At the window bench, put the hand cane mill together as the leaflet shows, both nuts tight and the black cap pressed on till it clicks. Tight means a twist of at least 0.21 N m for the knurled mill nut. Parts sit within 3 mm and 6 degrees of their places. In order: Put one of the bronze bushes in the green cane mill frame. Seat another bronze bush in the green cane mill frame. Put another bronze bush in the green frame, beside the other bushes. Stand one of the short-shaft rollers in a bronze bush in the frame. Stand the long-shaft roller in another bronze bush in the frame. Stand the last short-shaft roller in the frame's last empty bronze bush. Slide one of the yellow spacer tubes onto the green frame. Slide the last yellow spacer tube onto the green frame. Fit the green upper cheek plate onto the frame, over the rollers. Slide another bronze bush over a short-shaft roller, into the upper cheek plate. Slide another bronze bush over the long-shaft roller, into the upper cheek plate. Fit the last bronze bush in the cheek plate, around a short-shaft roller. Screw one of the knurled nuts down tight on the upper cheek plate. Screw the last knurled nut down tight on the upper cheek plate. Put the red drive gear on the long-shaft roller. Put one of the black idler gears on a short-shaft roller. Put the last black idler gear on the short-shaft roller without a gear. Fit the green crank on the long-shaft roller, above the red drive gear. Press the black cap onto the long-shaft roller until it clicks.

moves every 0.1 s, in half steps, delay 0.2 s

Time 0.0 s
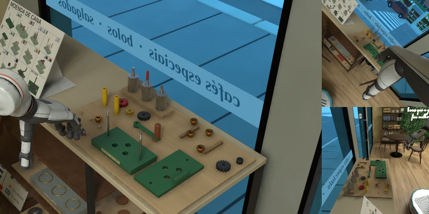C534 R433718516499600499550501587136t521485675i530648677m506649678r482650673l460647646e320656464

hold
B503500498
B511499494
B522497488
B534495483
B543493478
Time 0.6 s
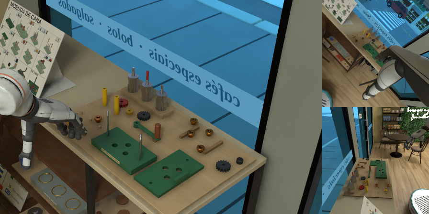C534 R435717517500600500551501586136t521484675i530648677m506649678r482650673l460647646e321656465

B551492473
B557491469
B563490466
B564489466
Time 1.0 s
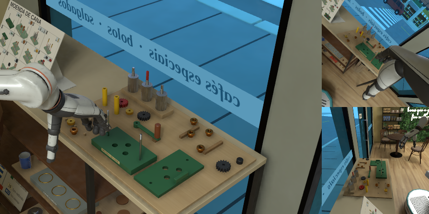C534 R452718525499600499557501582136t521484675i530648677m506649678r482650673l460647646e333656479

B565489465
B565489465
B561491467
B556492470
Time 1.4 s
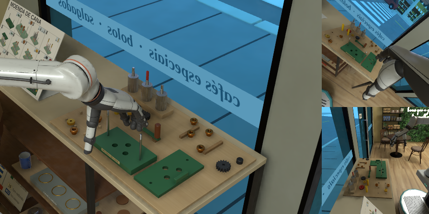C534 R478718533499600499565501576136t521484675i530648677m506649678r482650673l460647646e354656500

B549492474
B541493479
B531496483
B521498488
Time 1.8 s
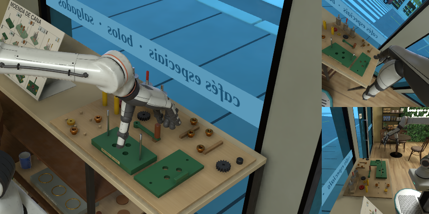C534 R499718539499600499572501570136t521484675i530648677m506649678r482650673l460647646e374656517

B510499495
hold
hold
hold
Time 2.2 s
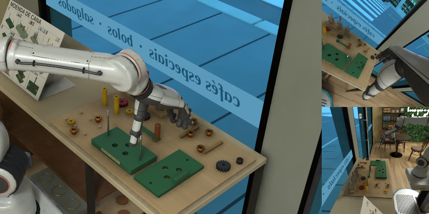C534 R506718540499600499574501568136t521484675i530648677m506649678r482650673l460647646e383656523

hold
R500500500
hold
Ri501500500m501500500r500478502l501493503
Ri503500500m502500500r500439488l503462509
Rm503500500r503412448l509419487
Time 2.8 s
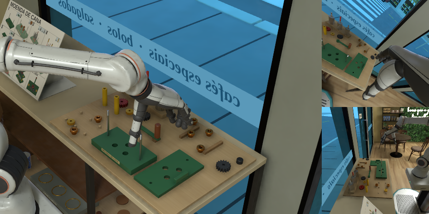C534 R506718540499600499574501568136t521484675i530648677m506649678r482650673l460647646e383656523

Ri503501500r504434425l509418448
Rr503472442l506452435
Rl502490458
Rl500502482
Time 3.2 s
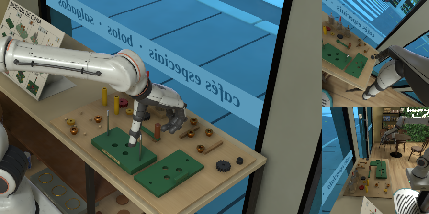C534 R506718540499600499574501568136t521484675i533649677m508649678r485559624l468565633e382656523

Rt500501501i500498501m500498500r500501494l500501493
R511512514500494500500t500507502i500493501m500493500
R522526532500486500500t500512502i500488501m500488500
R527536541500482500500t500511501i500489500m500488500
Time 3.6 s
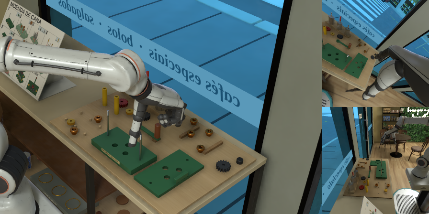C534 R506718540499600499574501568136t521484675i534648677m509649678r486556598l469555586e382656523

R527536541500482500500t500510500i500490500m500488500
R529536542502482499500t500508499i500490499m500488500
R529536542502482499500t500509500i500489500m500488500
R529536544502484499500t500510500i500489500m500488500
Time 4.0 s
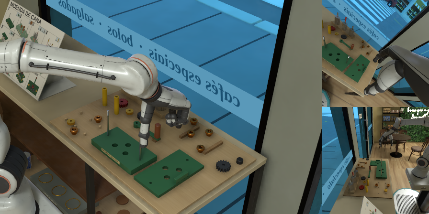C534 R511724547499600499565502576115t521498677i534633678m509634678r486557594l469555585e391655522

R529536544501484498500t500511500i500488500m500488500
R529536544501482498500t500510500i500489500m500488500
R529534542502482499500t500509500i500488500m500488500
R527536541502482499500t500510500i500488500m500488500
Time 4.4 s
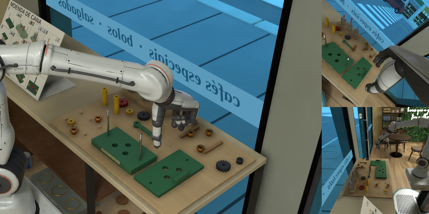C534 R518733557499600499555502584087t521510677i534619678m509619678r486557594l469555585e402655522

R527536541502482499500t500510500i500488500m500488500
R527536541501482498500t500510500i500494500m500495500
R529534542502482499500t500510500i500495500m500495500
R529534542502482499500t500501500m500498500
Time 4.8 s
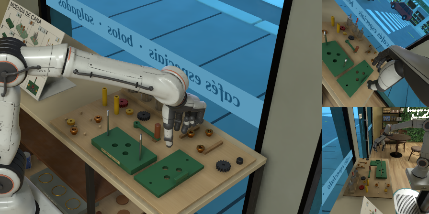C534 R524741566498600499542502591060t521522677i534603678m509603678r486557594l469555585e415656523

R529536542502484499500t501509498i499493499m500493498r500500497l501501498
R527534541502484499500t500503500i500499500m500499500r500500499l501500500
R527534541501482498500t500507499i500498499m500498499l501500500
R527536541501482498500t499498501i500503500m500503501r500500501
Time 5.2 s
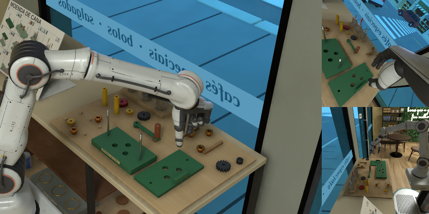C534 R531749575498600499529501596047t522530677i534598678m509598678r486557593l469555584e427659526

R527536541502482499500t499500500i500502500r500500501
R527534541502482499500
R527534541502484499500t500501500
R528534540502484499500
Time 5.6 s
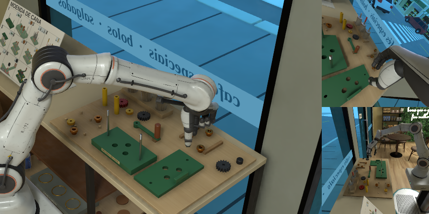C534 R537757584499600499516501599043t521533677i533598678m509598678r486557593l470555584e440665530

R528534540502482499500
R527536541501482498500
R525536541501482498500
R521528535502486499500
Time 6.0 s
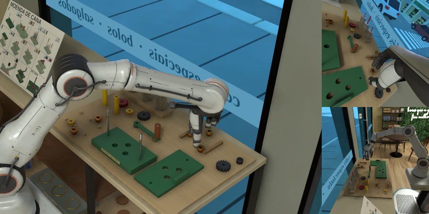C534 R544765594498600499502501600043t521534677i533598678m509599678r486557594l470555584e452673535

R517520526502490499500
R513514519501492498500
R509510513501494498500
R504506507
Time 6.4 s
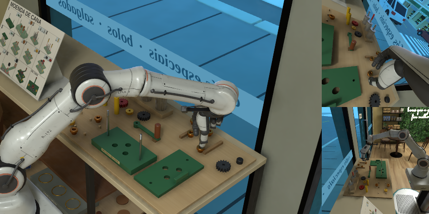C534 R548771601499600499492501600043t521534677i533598678m509599678r486557594l470555584e461682540

hold
hold
R498498499
hold
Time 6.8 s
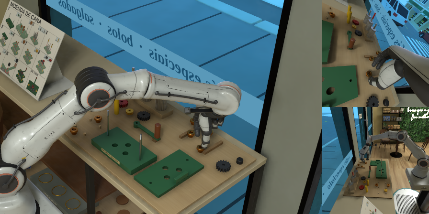C534 R550773603499600499488501599043t521534677i533598678m509599678r486557594l470555584e463685541

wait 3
R498496499
R496496499
hold
hold
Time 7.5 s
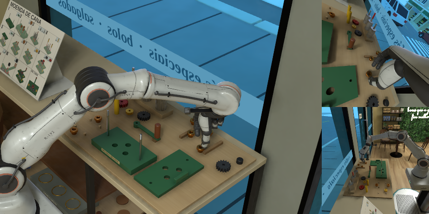C534 R550773604499600500488500599043t521534677i533598678m509599678r486557594l470555584e463685541

hold
R496520499t500504500i500497500m500496500
R494542500501500502500t500505500i500496500m500495500
R494548500t500505500
R498536499500500500500t500504500i500496500m500495500
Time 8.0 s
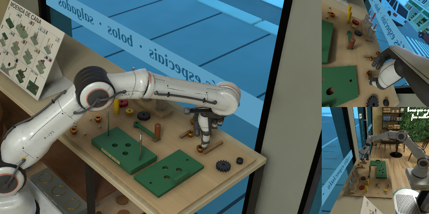C534 R550774603500600500488500599042t521535677i533598678m509598678r486557594l470555584e463685541

R498520499t500504500i500496500m500495500
R496508499t500504500i500496500m500495500
Rt500504500i500496500m500495500
Rt500504500i500496500m500495500
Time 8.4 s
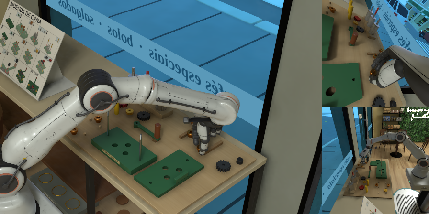C534 R549783604498600500488500599029t521541677i533592678m509591678r486557594l470555584e465687542

Rt500499500i500496500m501500500
Ri500496500
Rt500503499i500501500m500498499
Rt501511497i500499499m499494498r500500498l500501499
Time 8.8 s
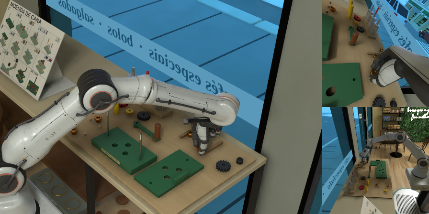C534 R549783604498600500488500599024t522543677i533588678m509588679r486557594l470555584e465687542

Rt501517496i499496498m499491497r500500496l501500496
Rt501513497m500493498r500500496l501501496
Rt500513497i499494498m500493497r500500496l501501496
R498494499t501514497m500492497r500500496l501501496
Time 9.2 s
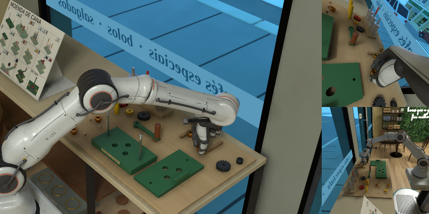C534 R549783604498600500488500599022t522545676i534588678m509588678r486557592l470556583e465687542

R498470499t501514496i499494498r500501496
R494442500500502500500t501515496m500491497r500501496l500501497
R470426497499508502500t501516495i499493498r500501496l500501497
R440428497501512504500m500490496r500501496l500501497
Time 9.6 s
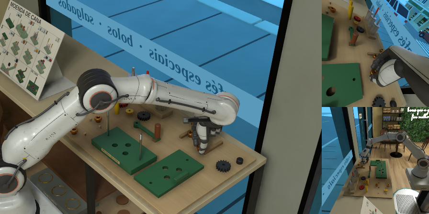C534 R549781604498600500488500599021t522545677i534587677m509588678r486557587l470557578e465687542

R410450494500516506500t501517495r499501496l500501497
R388474492500520508500t501519494i498491498m499489495r499501497
R377490493499520510500r499502498l500501498
R379494493500516508500l500501499
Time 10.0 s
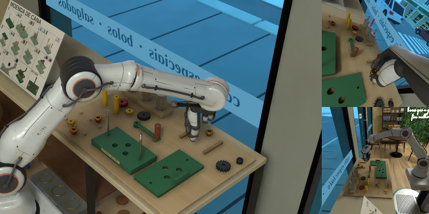C534 R538768603496600500497500600021t522546676i534587677m509588678r486558582l470558574e452674539

R377498493500516508500r500502499
R380496489500516508500
R376496490500516508500
R379498491500516508500
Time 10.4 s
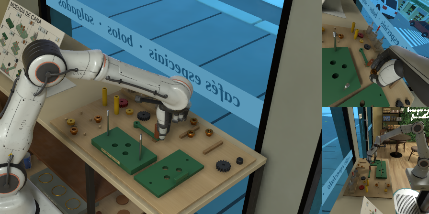C534 R511766602491600501511500599020t521546676i534587678m508587678r486560580l469560572e430661533

R378502491502516509500
R384508491502516509500
R423522494500512506500
R468534497
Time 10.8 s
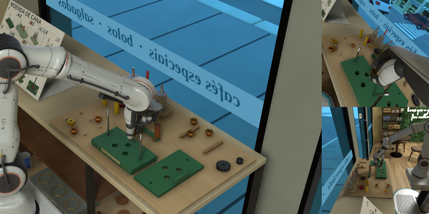C534 R485766600487599503524500597020t521546676i534587678m508587678r486560580l469560572e407655525

R492530498499500504500
R496522499
R496508499501500502500
R498504499
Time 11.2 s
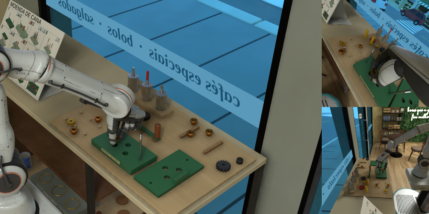C534 R474772599485599504530501595020t521546676i534587678m508587678r486560580l469560572e401655522

hold
hold
hold
hold
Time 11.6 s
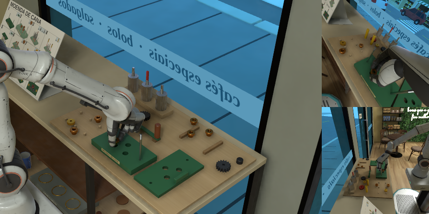C534 R473774599483598505530501595020t521546676i534587678m508587678r486560580l469560572e402655523

hold
hold
R501498498
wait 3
R499504502502502499500
R498510501
R498510501502500499500
R500506500
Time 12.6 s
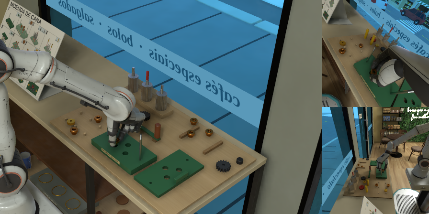C534 R473774599483599505530500595020t521546676i534587678m508587678r486560580l469560572e402655523

R502504499
R503502497
R498500499498500491500
R494500500496500484500
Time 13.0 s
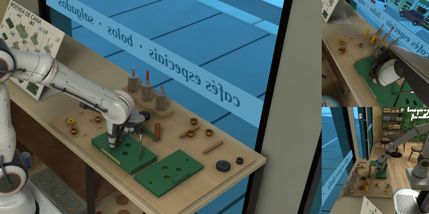C534 R473776600484599506530499595020t521546676i534587678m508587678r486560580l469560572e403655523

R492500500494500484500
R494502500495500488500
R496504501497500489500
R496504499498500491500
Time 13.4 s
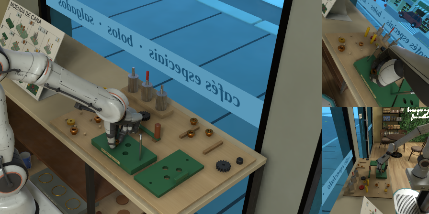C534 R473776600493600504530498595020t521546676i534587678m508587678r486560580l469560572e399655521

hold
R498500499499500498500
hold
hold
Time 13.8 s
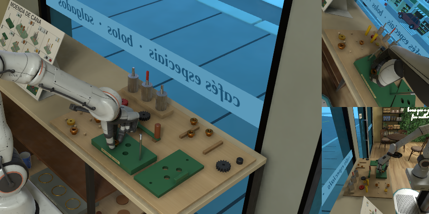C534 R472777600499600502530498595020t521546676i534587678m508587678r486560580l469560572e397655520

R501498498t501513497i498493498m500492497
Rt500505499i499497499m500497499
Rt500499500i500501500m500501500
R501498498
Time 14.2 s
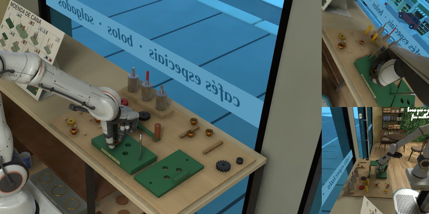C534 R472777600499600502530499595020t521546676i534587678m508587678r486560580l469560572e396655519

Rt500499500i500502500m500502500
Rt500498500i500502500m500502500
Rt500496500i500505500m500505500r500499502l500499502
Rr500496504l500500504
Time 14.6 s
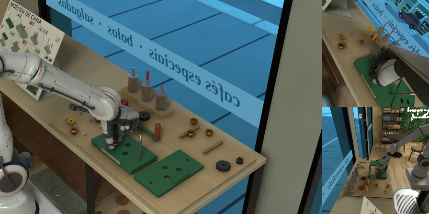C534 R472777600499600502530499595024t521543677i534589678m508589678r486560580l469560572e396655519

Rm500502500r500498508l500498505
R498484499t500496500i500503500m500503500r500499506l501497508
R498460499t500495500i500505500m500505500r500500504
R501432498r500500503l501500504
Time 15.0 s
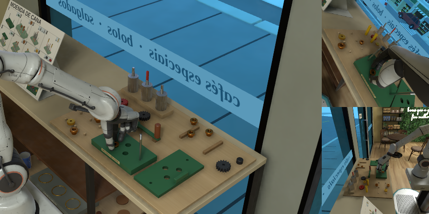C534 R473777600499600502530499595033t521540677i534594678m508594678r486557584l468559576e396655519

R501416498r500500503l501500502
R496404507r500500503l501500502
R492394521r500500503
R480408546r500500503l500499502
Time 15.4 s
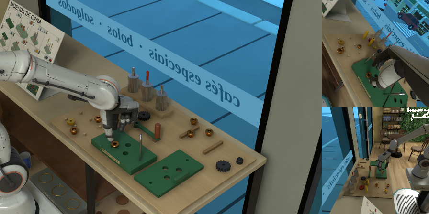C534 R472764600500600502530498595042t521535677i534598678m509599678r486558590l469557582e389655515

R465446582498498501500
R454486605
R451514610
R451530609
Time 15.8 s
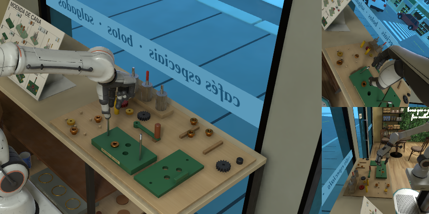C534 R468747610500600501530499595043t521535677i534598678m508599678r486557593l469555585e387656511

R452542607502500501500
R459558590
R467580568
R481580536
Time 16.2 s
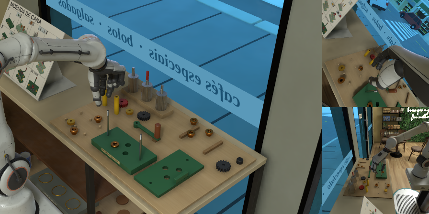C534 R458752633500600498530502595043t521535677i534599678m508599678r486557593l469555585e398655519

R492562512504500501500
R498540501
R499526498
R499516498
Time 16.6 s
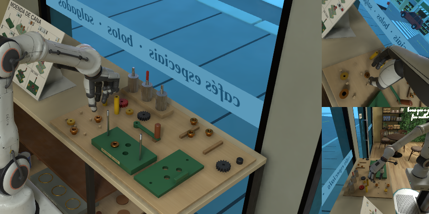C534 R454768643499600498530502595043t521535677i534599678m508599678r486557593l469555585e404655530

R501508498
hold
hold
hold
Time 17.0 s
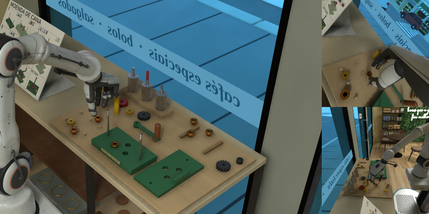C534 R453772643499600499530501596043t521535677i534599678m508599678r486557593l469555585e405655532

R501522498t500505500i500495500m500494500
R501544498
R499550496t500505500i500495500m500494500
R499538496t500504500i500495500m500494500
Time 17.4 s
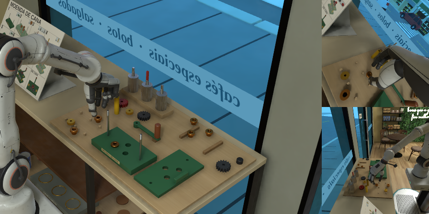C534 R454774643499600500530500596041t521536677i534598678m508598678r486557593l469555585e406656533

R501520498501500498500t500504500i500495500m500494500
R501510498t500504500i500495500m500494500
Rt500504500i500494500m500494499
Rt500499500i500494500m500499499
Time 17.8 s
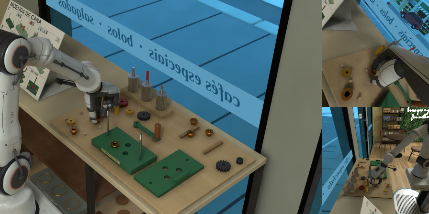C534 R454782643499600499530501596027t521542677i534590678m508589679r486557593l469555585e408656537

R499498498t500502499i500499499m500498499
Rt501510497i499498498m500496498r500500498l501500498
Rt502517496i499496498m500493498r500500496l501501496
Ri499494498r500500496
